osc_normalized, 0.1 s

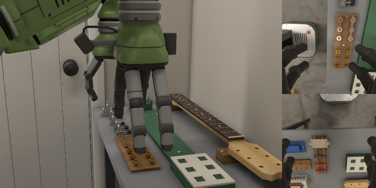R 371 -115 1055, 0 0 -100, 0 100 0, 126, tips 18 -74 147, 18 74 147, -18 74 147, -18 -74 147. L 384 243 1017, -1 0 -100, 100 1 -1, 81, tips 18 52 147, 18 -45 147, -18 -45 147, -18 45 147. Base. Camera 258 -579 1222, 23 94 -24, 97 -24 0

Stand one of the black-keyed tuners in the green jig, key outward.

[0.000, 0.000, 0.000, 0.000, 0.000, 0.000, -1.00, 0.000, 0.000, 0.000, 0.000, 0.000, 0.000, 0.000, 0.000, 0.000, 0.000, 0.000, 0.000, 0.039, 0.061, -0.030, -0.006, -0.004, 0.325, 0.01, 0.000, -0.018, 0.000, 0.000, 0.024, 0.000, 0.000, 0.024, 0.000, 0.000, -0.024, 0.000, 0.000, 0.000, 0.000]
